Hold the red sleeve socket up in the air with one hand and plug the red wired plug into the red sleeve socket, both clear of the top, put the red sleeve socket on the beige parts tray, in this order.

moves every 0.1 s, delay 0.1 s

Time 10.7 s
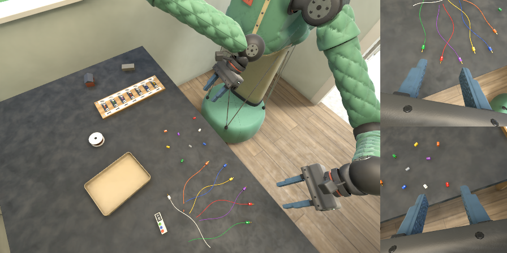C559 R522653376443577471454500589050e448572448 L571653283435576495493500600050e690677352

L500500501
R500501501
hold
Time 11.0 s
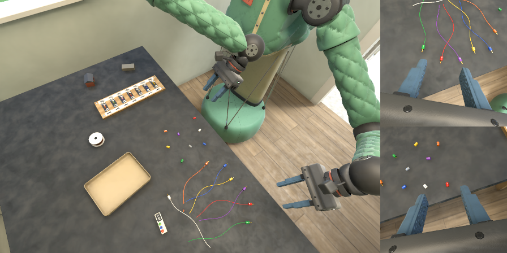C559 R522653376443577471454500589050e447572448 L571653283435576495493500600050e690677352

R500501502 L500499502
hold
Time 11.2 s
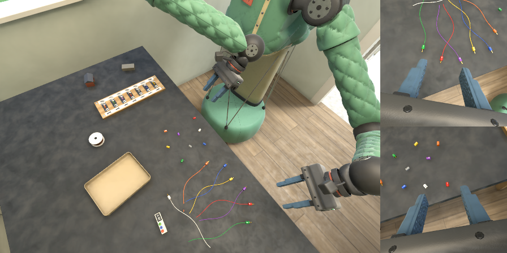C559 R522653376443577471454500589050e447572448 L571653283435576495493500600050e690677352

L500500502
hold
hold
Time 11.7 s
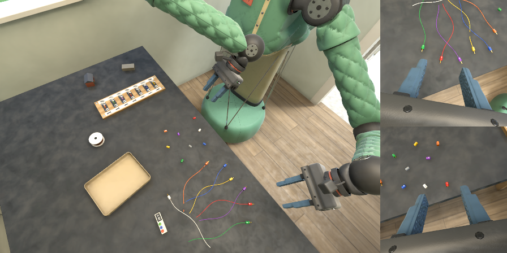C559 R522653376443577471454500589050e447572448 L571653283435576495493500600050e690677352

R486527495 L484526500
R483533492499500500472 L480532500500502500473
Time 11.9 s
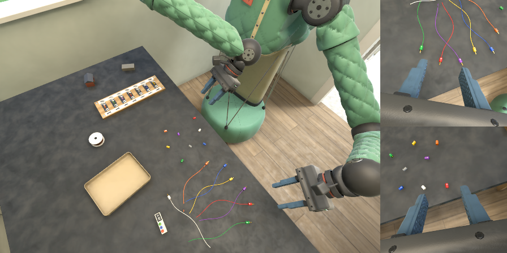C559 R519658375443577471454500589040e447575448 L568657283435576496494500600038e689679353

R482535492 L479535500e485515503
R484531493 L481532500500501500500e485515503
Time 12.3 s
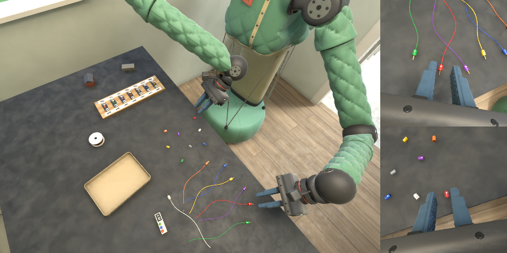C559 R512672371443577471455500589022e444583449 L559672283435576498496500600022e684684354

R493515497 L492514500500501500500
R495509498 L494509501
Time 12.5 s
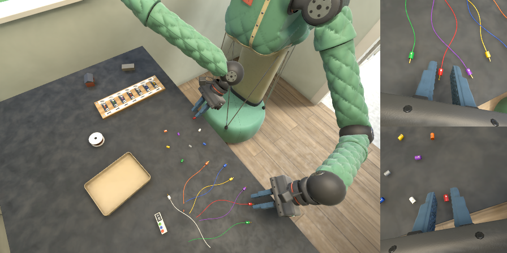C559 R510677370443577471455500589022e443586449 L557676283435576498497500600022e682686355

R497504500 L497504501
hold
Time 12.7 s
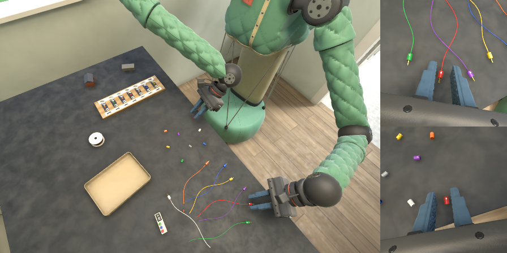C559 R509678369443577471455500589022e443588449 L555678283435576499497500600022e681687355

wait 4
L500500502
hold
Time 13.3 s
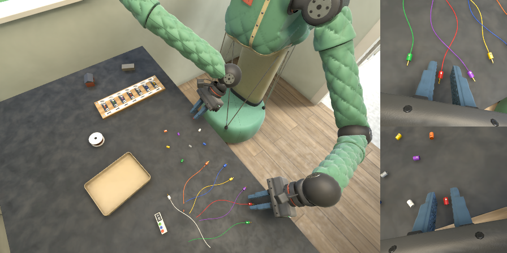C559 R508678369443577471455500589022e443588449 L555678283435576498497500600022e681687355

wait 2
R498507500500499500500 L497506500500501500496
R496513499500498500500e499505500 L495513500
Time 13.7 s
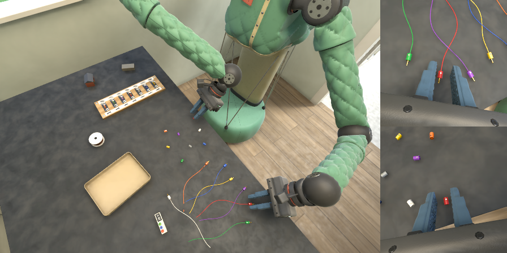C559 R508678369443577471455500589022e443588449 L555678283435576498497500600022e681687355

R496513499e500505499 L496513500
R499509500e501505498 L499509501
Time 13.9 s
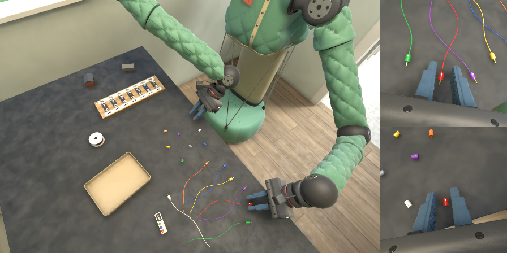C559 R508681369443577470453500588022e443589449 L554681282435576499498499600022e680688356

R500506501 L501504501
hold
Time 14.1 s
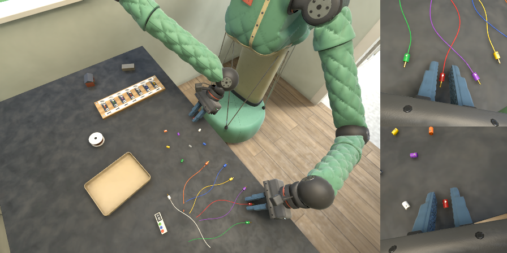C559 R507683369443577470453500588022e443590449 L554683282435576499498499600018e680689356

L500500501
hold
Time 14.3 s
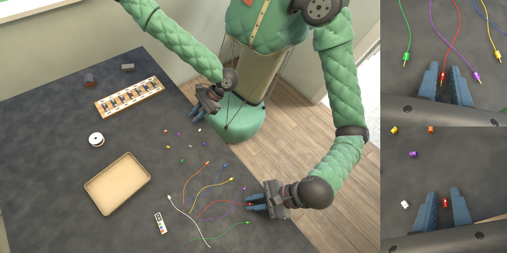C559 R507683369443577470453500588022e443590449 L554683282435576499498500600018e680689356

hold
hold
L500501501
hold
L500502501
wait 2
R499500501 L499501501500501499500
R499500501500500500478 L499500501500501499482
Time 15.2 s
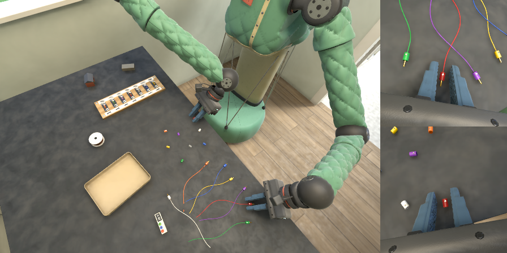C559 R507683369443577470453500588022e443590449 L554683282434576499498500600018e680689357

hold
hold
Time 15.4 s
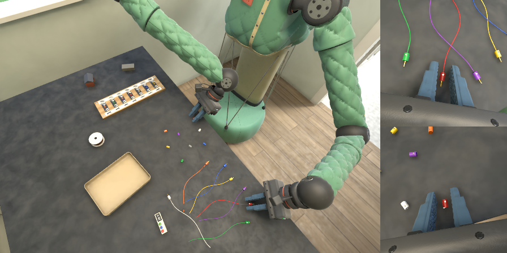C559 R507683369443577470453500588022e443590449 L554683282435576499499500600018e680689356

hold
hold
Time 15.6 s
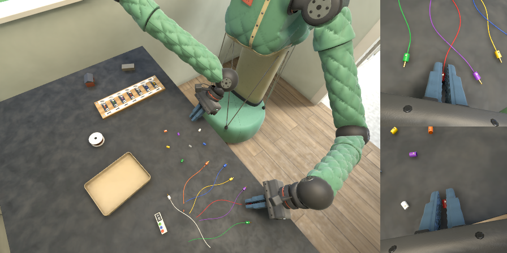C559 R507683369443577470453500588008e443590449 L554683282435576500499500600007e680689356

hold
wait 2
R500494501 L512498504
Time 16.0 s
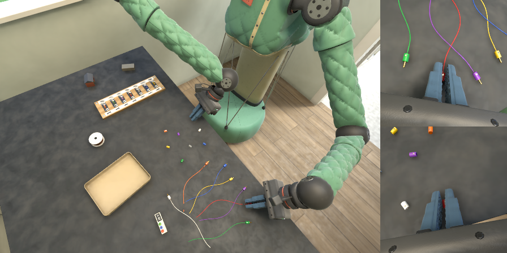C559 R507683369443577470453500588007e443590449 L554683282435576500499500600007e680689356

R500486501 L526497506e518499511
R501478500499497499500 L538492509e527497515
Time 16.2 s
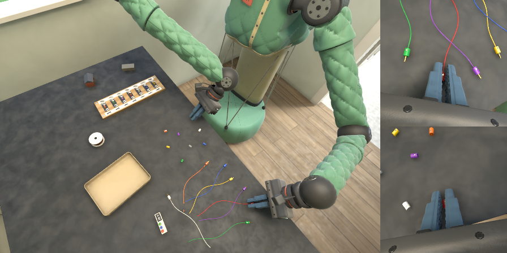C559 R507681368443577470453500588007e443590449 L558683283435576499499500600007e682688357

R501472498499494496500 L546489511499500500500e533494518
R502468495498492494500 L548482512497502501500e534493520
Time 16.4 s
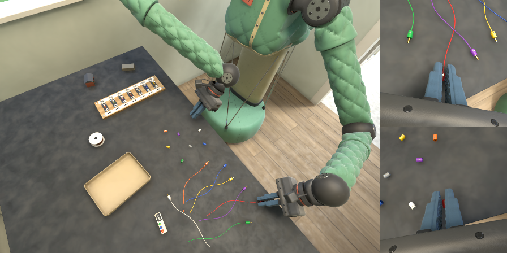C559 R507676368445577468450501587007e442587450 L567681284435576499499500600007e688688360

R503468494498490492500 L545477513494505503500e530495522
R503469491498487491500 L540474514492506504500e525499521
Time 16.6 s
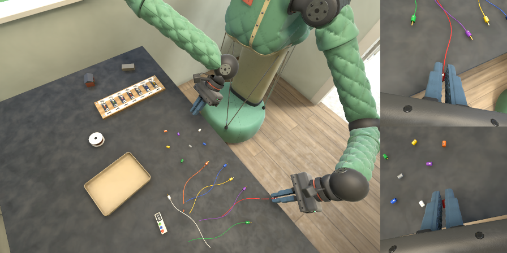C559 R508669367452579463445505583007e439583455 L577676286434575498501503600007e697686365

R504467489498485490500 L536470515490507505500e520502521
R505469488498485489500 L528467517489509505500e513504518
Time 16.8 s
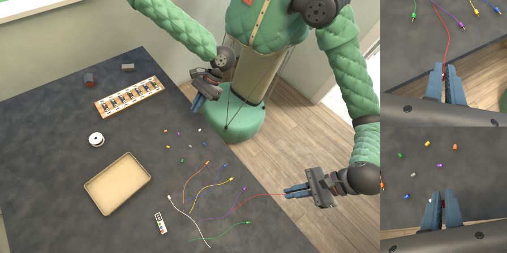C559 R508662364461582457437510577007e436580460 L586671289431572496505510599007e703686370

R506470487497485488500 L521467518488509505500
R506474487497485489500 L513469518488509505500
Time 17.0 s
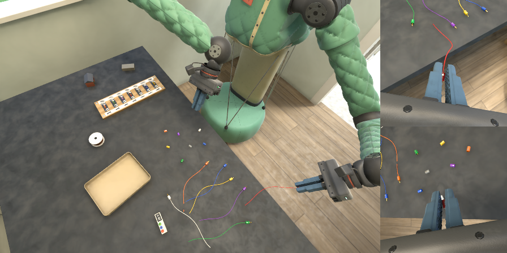C559 R510655361474584452430517569007e432578466 L592663292427569495511519597007e706687374

R506476488497485489500e489503518 L507470518489509506500
R507477487498485489500 L501471518489508506500
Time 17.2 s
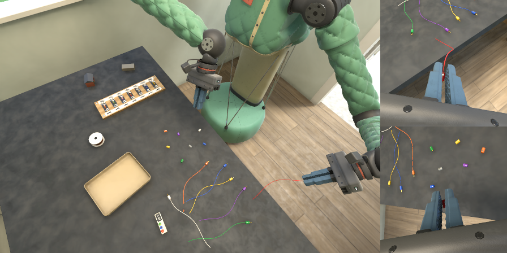C559 R511649358486584448424525560007e429579471 L594656296424565494517529594007e708688377

R507478486498485489500 L496472520488509506500
R508479486497485488500 L491473521488509506500
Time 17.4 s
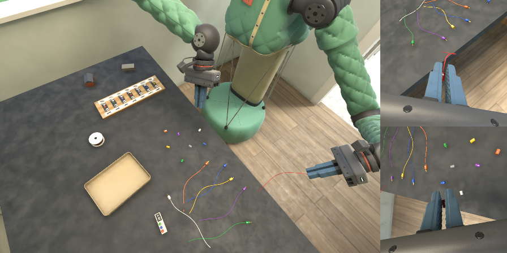C559 R513644355499584446420532551007e427579474 L594650300421561493521537590007e707690379

R507481487497485488500 L488476521488509506500
R508482487497485489500 L483478522488509506500
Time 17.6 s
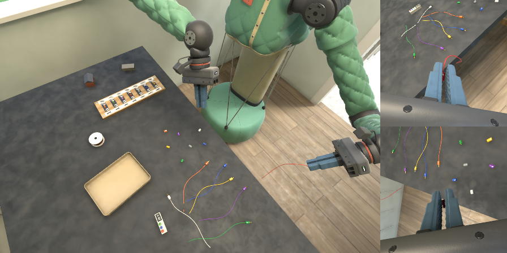C559 R514639352513582445418540541007e426582477 L592644304418556493525546585007e706691379

R509483487497485489500 L480479523488509506500
R509484487497485489500 L476480524488509506500
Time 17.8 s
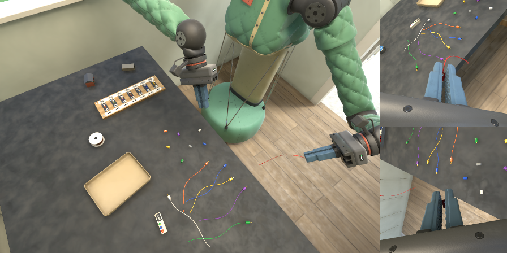C559 R516635348526580445417548530007e425585478 L589639309415552494528555579007e704693379

R509485487498485489500 L473483524488509506500
R510486487498485489500 L469485524487509506500e480509493
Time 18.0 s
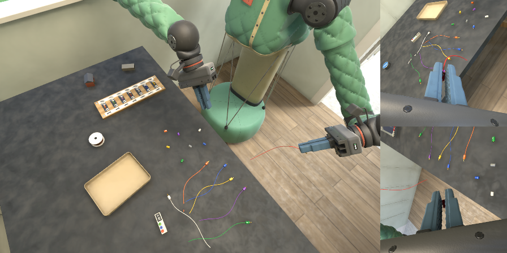C559 R518632345538576447419555520007e424590477 L583635314412547495530563571007e702694378

R511487488497485489500 L465486525487509506500
R512488489497485489500 L462488525488509507500
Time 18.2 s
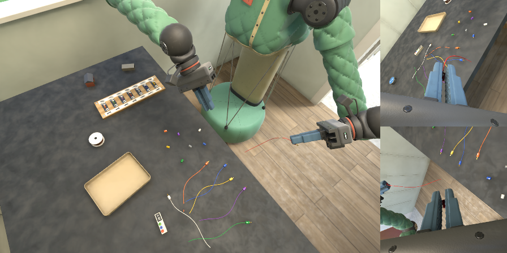C559 R520628342550571451422561510007e425596475 L576632320410543497532571563007e698696377

R512489489497485488500 L460491526488509507500
R512490489497485488500 L458494525487509506500
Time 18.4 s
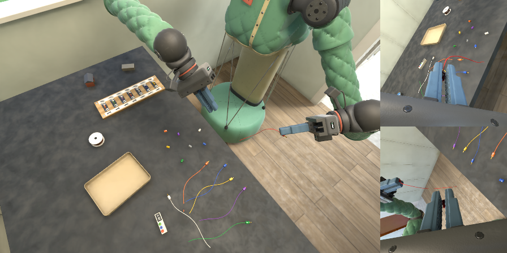C559 R522626339561566456427568499007e426604473 L568630325407538500532578554007e693698375

R513492490498485489500 L456496524487509506500
R515494492498485490500 L453498523488509506500e467510488
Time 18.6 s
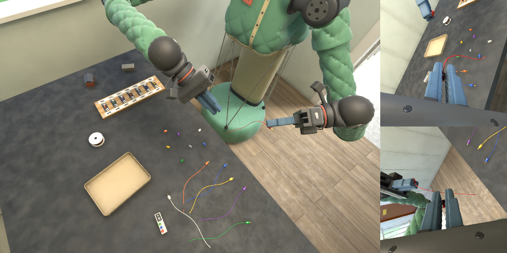C559 R525624336572559463434574490007e428612469 L558629331406534503531584543007e688699373

R516496493497485490500 L452500522488509506500e464511489
R516498495498486490500 L453503519488509506500e465510490
